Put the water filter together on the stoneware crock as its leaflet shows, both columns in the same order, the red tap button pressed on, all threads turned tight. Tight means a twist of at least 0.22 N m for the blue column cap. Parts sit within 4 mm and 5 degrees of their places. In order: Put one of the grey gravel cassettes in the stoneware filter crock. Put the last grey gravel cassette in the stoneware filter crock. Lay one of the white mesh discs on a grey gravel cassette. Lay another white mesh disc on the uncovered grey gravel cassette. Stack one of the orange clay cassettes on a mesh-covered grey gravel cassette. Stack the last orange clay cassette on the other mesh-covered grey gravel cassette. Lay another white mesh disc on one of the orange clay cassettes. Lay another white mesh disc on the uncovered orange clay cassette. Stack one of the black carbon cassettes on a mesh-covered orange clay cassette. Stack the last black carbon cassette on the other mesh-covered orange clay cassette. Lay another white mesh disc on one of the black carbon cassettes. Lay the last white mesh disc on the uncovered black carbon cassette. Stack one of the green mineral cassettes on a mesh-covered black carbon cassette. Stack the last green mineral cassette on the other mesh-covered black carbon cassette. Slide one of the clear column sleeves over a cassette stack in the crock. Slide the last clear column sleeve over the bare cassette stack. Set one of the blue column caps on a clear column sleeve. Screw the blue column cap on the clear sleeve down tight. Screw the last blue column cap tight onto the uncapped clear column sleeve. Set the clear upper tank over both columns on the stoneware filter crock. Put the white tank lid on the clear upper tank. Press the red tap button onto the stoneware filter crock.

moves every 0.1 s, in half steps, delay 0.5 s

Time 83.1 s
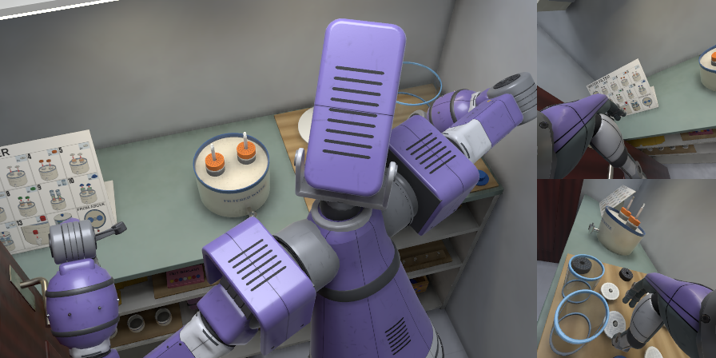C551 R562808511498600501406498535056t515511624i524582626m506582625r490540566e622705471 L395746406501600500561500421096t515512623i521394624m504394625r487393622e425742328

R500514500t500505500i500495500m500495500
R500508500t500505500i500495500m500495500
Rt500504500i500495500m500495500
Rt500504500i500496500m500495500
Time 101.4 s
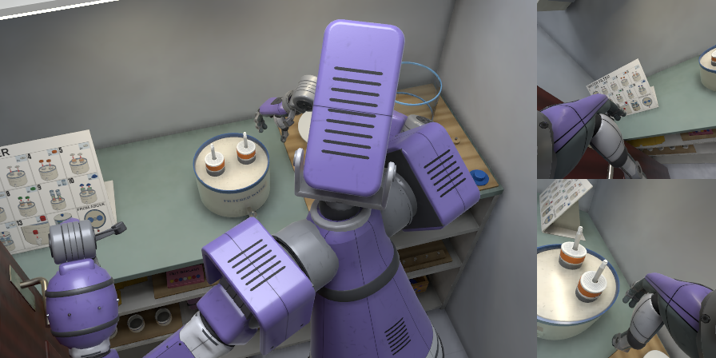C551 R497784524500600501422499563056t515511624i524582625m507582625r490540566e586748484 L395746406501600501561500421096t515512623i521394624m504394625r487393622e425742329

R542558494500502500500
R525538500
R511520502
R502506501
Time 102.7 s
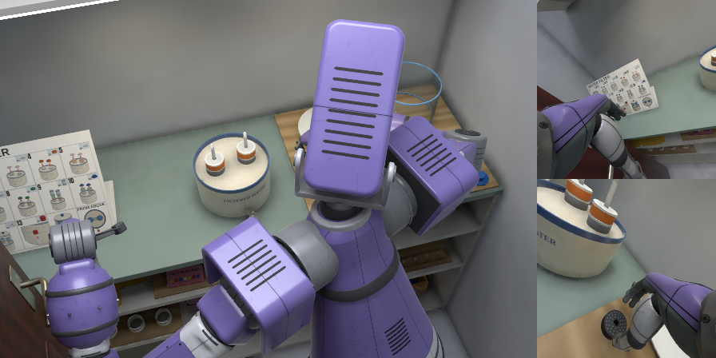C551 R520809520500600500428500569056t515511624i524582625m507582625r490540566e605747473 L395746406501600500561500421096t515512623i521394624m504394625r487393622e425742329

Rt500512500i500488500m500488500
R500502500t500501500i500499500m500499500
Rt501506500i499499500m500499499r500500499
Rt501514498i499497499m499496498r500500497
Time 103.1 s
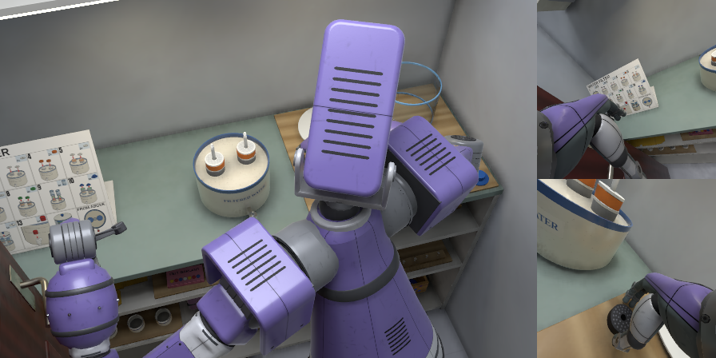C551 R520816520500600500428500569055t515511624i524582625m507581625r490540566e603750471 L395746406501600500561500421096t515512623i521394624m504394625r487393622e425742329

Rt502518497i499493499m499493498
R500498500t501516497r500500497
R500484500t501517497i499490499m500490498r500500497
R498466499
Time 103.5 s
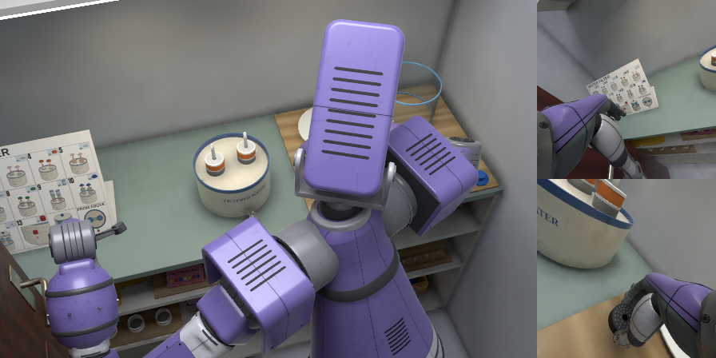C551 R520817520500600500428500569046t515516625i524577626m507576626r490540566e603751471 L395746406501600500561500421096t515512623i521394624m504394625r487393622e425742329

R492438492500498500500r500500497
R485418481500496500500r500501497
R473418463500494500500
R461426446500490500500
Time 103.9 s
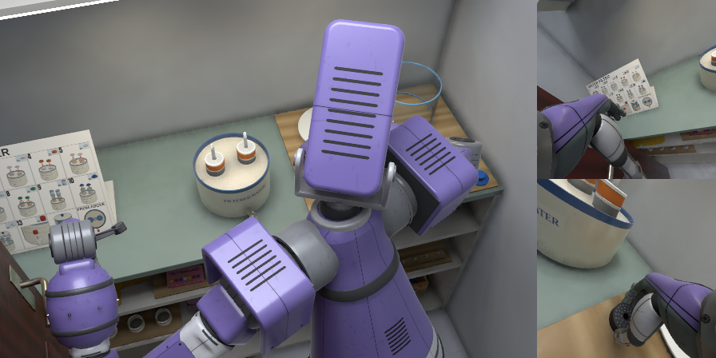C551 R520816520500600500428500569043t515519624i524576625m506576625r490540562e604750471 L395746406501600500561500421096t515512623i521394624m504394625r487393622e425742329

R452434433500488500500t500517496r500501498e481498517
R447442432498488499500e471506517
R441442434498486499500
R439440440500486500500r500501499
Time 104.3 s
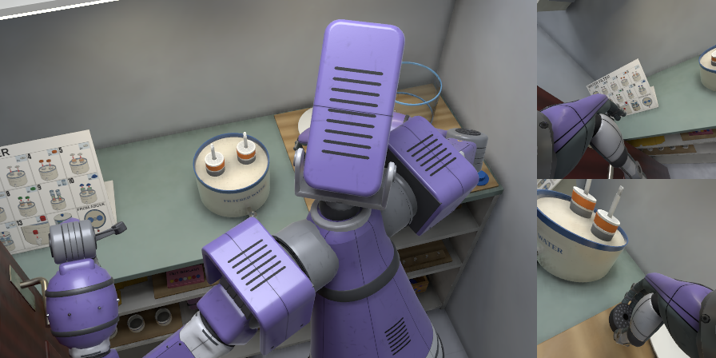C551 R517800516500600501426499567042t515518624i524576626m506575626r490541558e606745474 L395746406501600500561500421096t515512623i521394624m504394625r487393622e425742329

R432438448500484500500
R425434462500484500500
R421434477498484500500
R417434495498486500500
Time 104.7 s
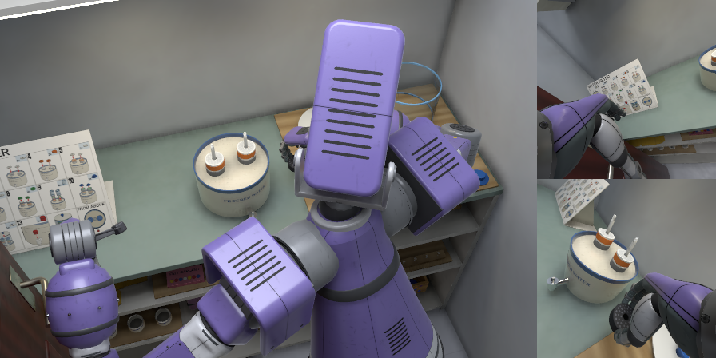C551 R505786502500600500420500560042t514518624i524575626m506575626r490542556e599746477 L395746406500600500561500421096t515512623i521394624m504394625r487393622e425742329

R416436509500486500500
R417442521500486500500
R414446528500486500500
R413454531500488502500
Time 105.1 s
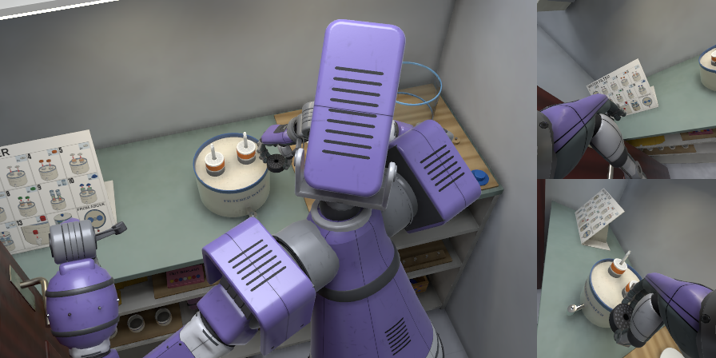C551 R490773493500600500414500551042t514518624i524575626m506575626r490543556e582750483 L395746406501600500561500421096t515512623i521394624m504394625r487393622e425742329

R408472528500488502500
R416494520500490502500
R441512510500494502500
R468524503
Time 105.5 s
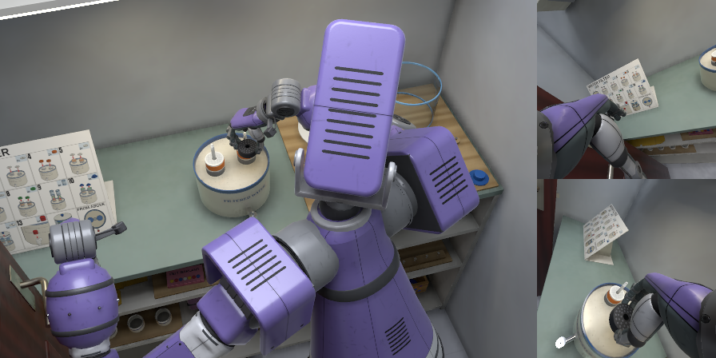C551 R472760497501600500409501541042t514518624i524575626m506575626r490543556e560746489 L395746406501600500561500421096t515512623i521394624m504394625r487393622e425742329

R488520501
hold
hold
R500508500501500504500
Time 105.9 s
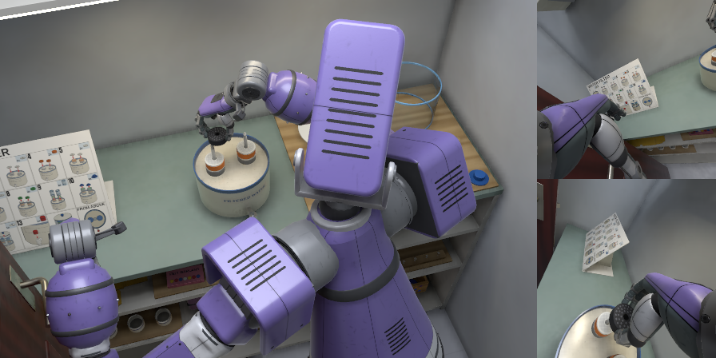C551 R454757501501600500406501534042t514518624i524575626m506575626r490543556e544741489 L395746406501600500561500421096t515512623i521394624m504394625r487393622e425742328

R500516498501500506500
R500522498
R500528500
R500546500
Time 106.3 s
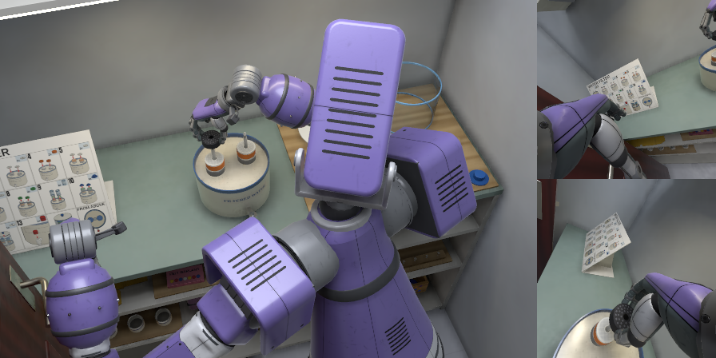C551 R453760501500600500406500535042t514518624i524575626m506575626r490543556e543742488 L395746406501600500561500421096t515512623i521394624m504394625r487393622e425742329

R500562500
R500554500
R500536500t500513498i499493499m500493498
R500518500t500504500i500498500m500498500
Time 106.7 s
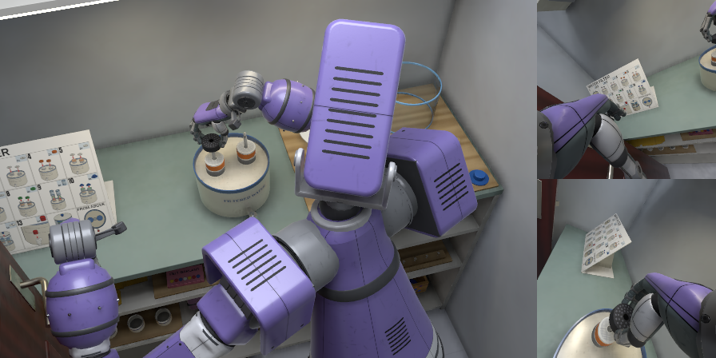C551 R452764501497600501406497535042t514518624i524575626m506575626r490543556e545745487 L395746406501600500561500421096t515512623i521394624m504394625r487393622e425742329

R500510500t500499500i500501500m500501500
Rt500499500i500502500
Rt500499500i500502500m500502500
Rt500498500i500502500m500502500
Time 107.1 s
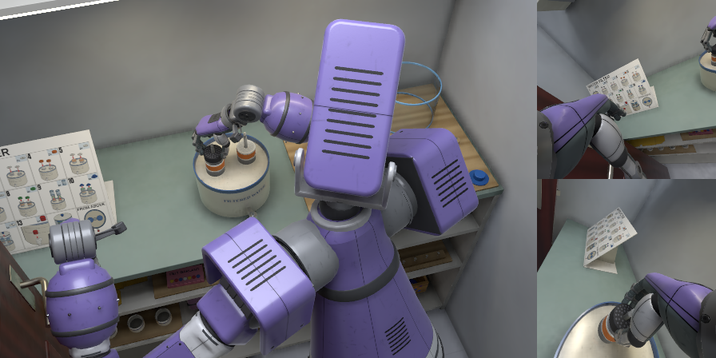C551 R452775501497600500406497534042t514518624i524575626m506575626r490543556e547750485 L395746406501600500561500421096t515512623i521394624m504394625r487393622e425742329

Rt500495500i500505500m500506500r500499502
Rm500504500r500499505
Rt501498500i500503500r500499505
R500496500t501499500m500501500r500499506
R500484500r500499505
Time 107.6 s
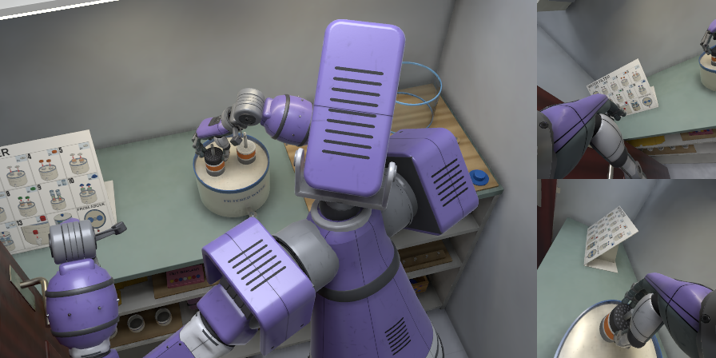C551 R452776501497600500406497535048t514515624i524578626m506578626r490543556e547750484 L395746406501600500561500421096t515512623i521394624m504394625r487393622e425742329

R502464500r500499504
R506436499
R513416493r500500502
R536422479500504500500r500500501e515472521
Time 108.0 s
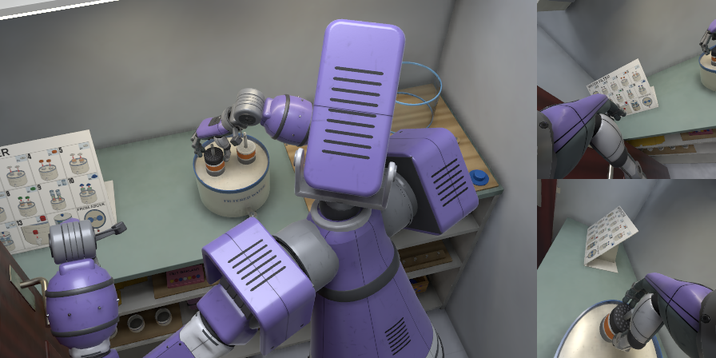C551 R452776501497600500406497534055t515512624i524582626m506582626r490541561e547750484 L395746406501600500561500421096t515512623i521394624m504394625r487393622e425742329

R561456463500506498500
R578500455500508498500
R582538454498508499500
R580560457498508499500
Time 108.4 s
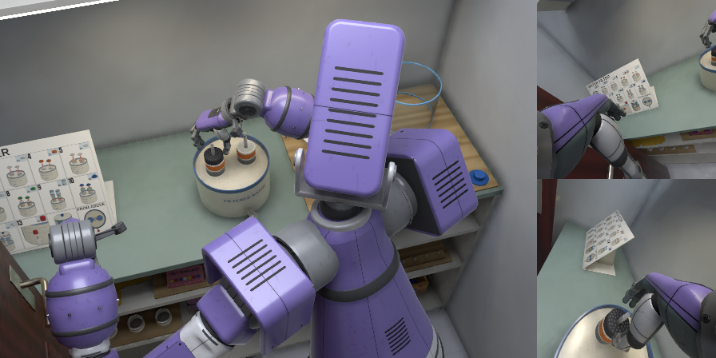C551 R454763500497600501406497535056t515511624i524582626m506582626r490540565e546746487 L395746406501600500561500421096t515512623i521394624m504394625r487393622e425742329

R581566459500508498500
R582568464500508498500
R581566471500508498500
R585568478500508498500
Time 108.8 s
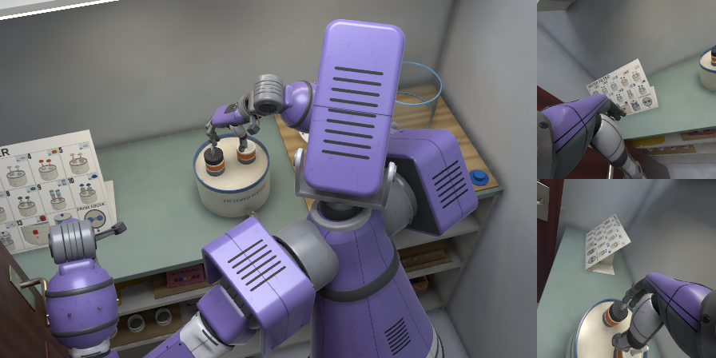C551 R469761491497600501408497540056t515511624i524582626m506582626r490540566e559748488 L395746406501600501561500421096t515512623i521394624m504394625r487393622e425742329

R587566484500508498500
R586566492498508499500
R588564498498508499500
R591566501500508498500
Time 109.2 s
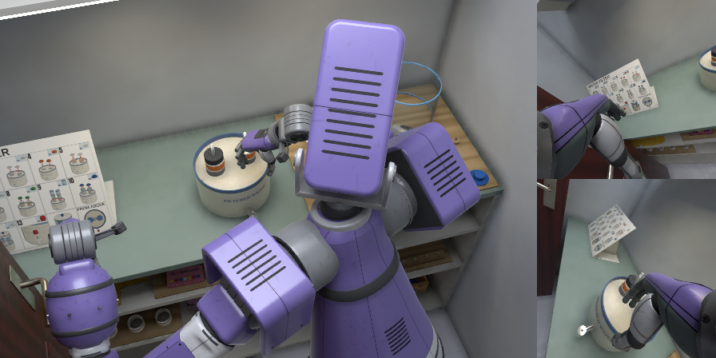C551 R486775484498600501411498546056t515511624i524582626m506582626r490540566e579754481 L395746406501600501561500421096t515512623i521394624m504394625r487393622e425742329

R590564506500508498500e583434477
R584560507500508498500e566430485
R580558508500508498500
R561544506500506500500
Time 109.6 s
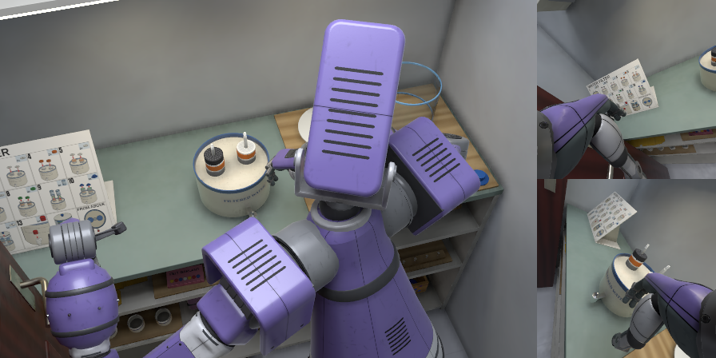C551 R505789482499600500414499551056t515511624i524582626m506582626r490540566e602749473 L395746406501600501561500421096t515512623i521394624m504394625r487393622e425742329

R540530503
R519514502
hold
hold
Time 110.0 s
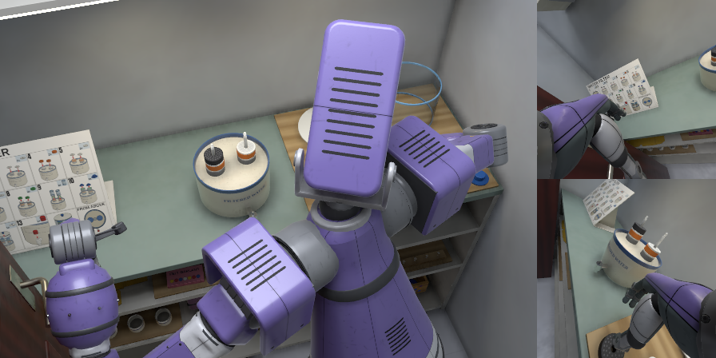C551 R524803483500600500417500556056t515511624i524582626m506582626r490540566e617735469 L395746406501600501561500421096t515512623i521394624m504394625r487393622e425742329

hold
hold
R500512500
R500524500
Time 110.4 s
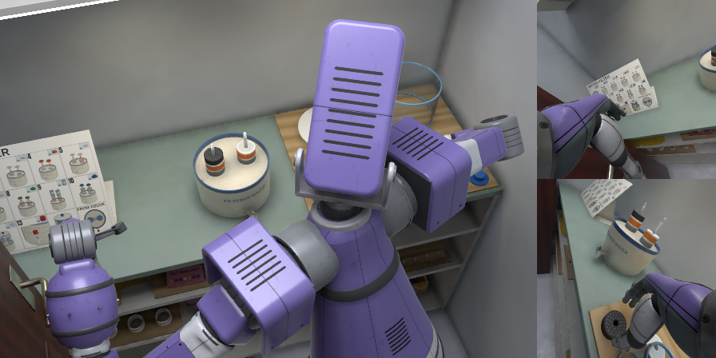C551 R529807483500600500418499557056t515511624i524582626m506582626r490540566e620731468 L395746406501600500561500421096t515512623i521394624m504394625r487393622e425742329

R500534500
R500536500
R500532500500500498500
R500524500t500503500i500497500m500497500
R500514500t500509500i500492500m500491500
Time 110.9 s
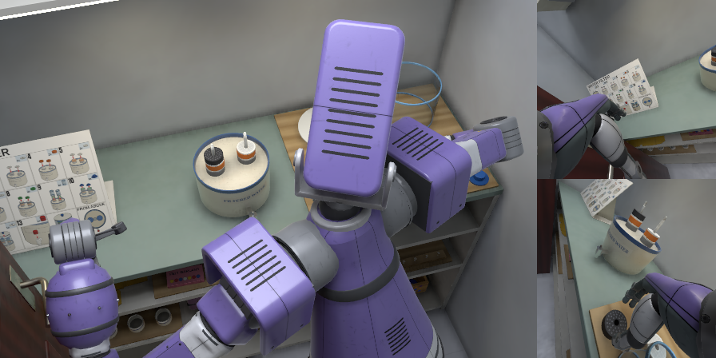C551 R529809483500600500418500557056t515511624i524582626m506582626r490540566e620733468 L395746406501600500561500421096t515512623i521394624m504394625r487393622e425742329

R500506500t500512500i500488500m500487500
Rt500502500i500499500m500499500
Rt500506499i499499499m500498498r500500499
Rt501514498i499496499m500496498r500500497
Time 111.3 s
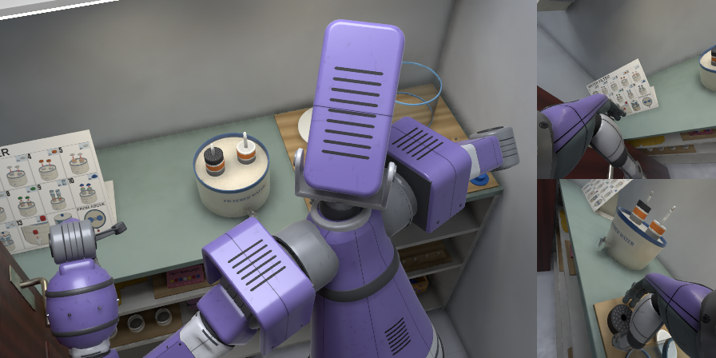C551 R529816484501600500418500557055t515511624i524582626m506582626r490540566e619738466 L395746406501600500561500421096t515512623i521394624m504394625r487393622e425742329

Rt501517497i499492499m500492498
R500498500i499492499m500492498r500500497
R500484500t501517497i499490499m500490498r500500497
R496464501i499490498
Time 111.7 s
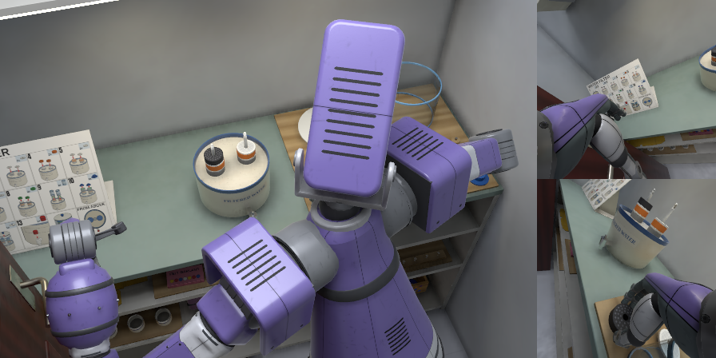C551 R529817483501600500418500557046t515516624i524577626m506577626r490540566e618739465 L395746406501600500561500421096t515512623i521394624m504394625r487393622e425742329

R479438509r500500497
R461418519r500500497
R445416527
R434418532500498500500t501518497i499492499r500501498
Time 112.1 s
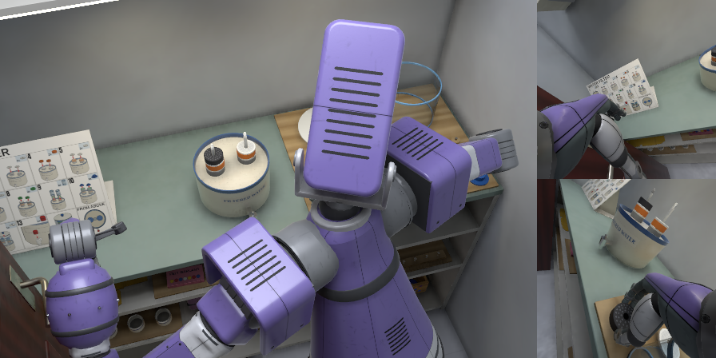C551 R529816483501600500418500557043t515518624i524576626m506576625r490540562e619738466 L395746406501600500561500421096t515512623i521394624m504394625r487393622e425742329

R430418535
R430418535500498500500
R430420535500498500500r500501499
R428420535500498502500
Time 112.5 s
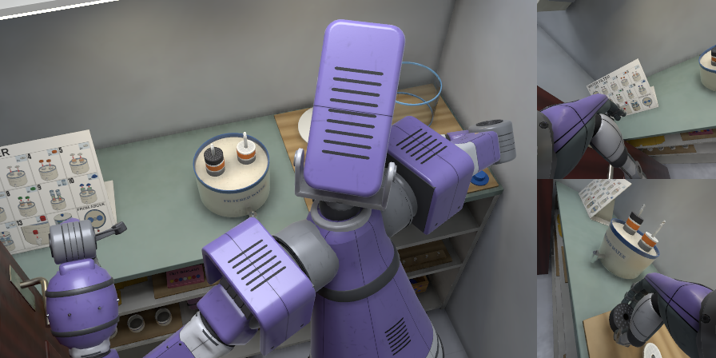C551 R522800487501600500418500557043t515518624i524575625m506576625r490540558e616736470 L395746406501600500561500421096t515512623i521394624m504394625r487393622e425742329

R430420535500498502500
R432420534500498500500r500501499
R428422535502498500500
R424428536
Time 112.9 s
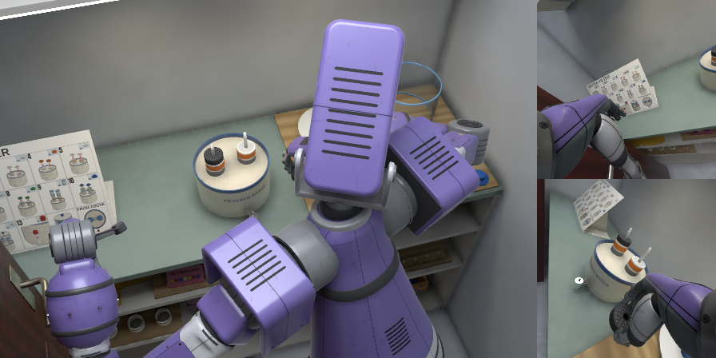C551 R507782495501600500417501556043t515518624i524575626m506576625r490542557e602743478 L395746406501600500561500421096t515512623i521394624m504394625r487393622e425742329

R419444539500498500500
R421466541
R441496530
R467518518502500501500
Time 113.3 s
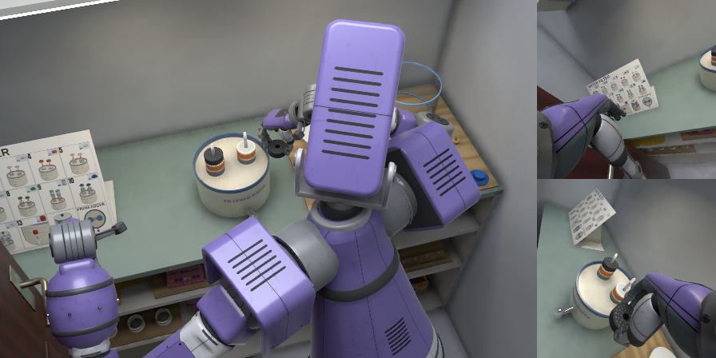C551 R491765502500600500416500554043t515518624i524575626m506576625r490543556e582745487 L395746406501600500561500421096t515512623i521394624m504394625r487393622e425742329

R487518507
hold
R500502500
hold
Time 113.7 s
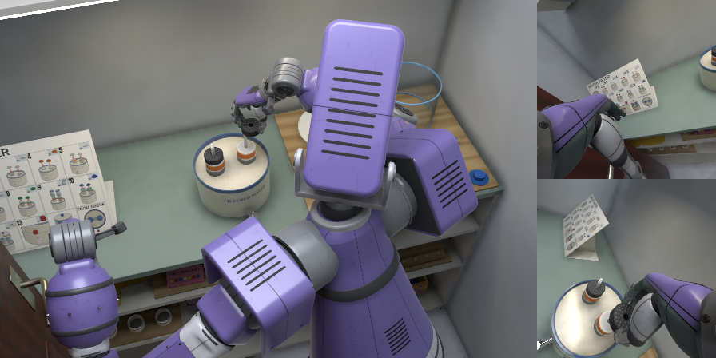C551 R476757510501600500415501553043t515518624i524575626m506576625r490543556e563742491 L395746406501600500561500421096t515512623i521394624m504394625r487393622e425742329

hold
hold
R500508498499500502500
R500516498
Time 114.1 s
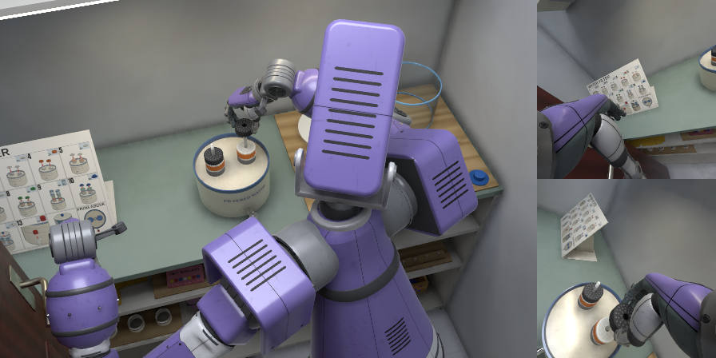C551 R474760511500600501415500553043t515518624i524575626m506576625r490543556e562743491 L395746406501600500561500421096t515512623i521394624m504394625r487393622e425742329

R500522500499500502500e510504498
R498528500
R500546500
R500560500
R500554500
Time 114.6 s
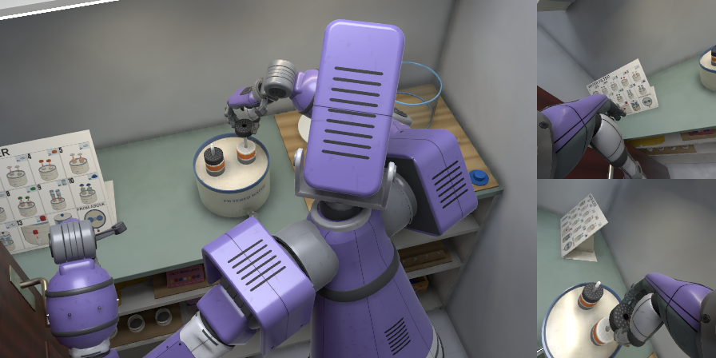C551 R474761511500600500415500553043t515518624i524575626m506576625r490543556e563744490 L395746406501600500561500421096t515512623i521394624m504394625r487393622e425742329

R500534500t501513498i499494499m500493498
R500518500t500504500i500498500m500498500
R500508500t500499500i500501500m500501500
Rt500499500i500502500
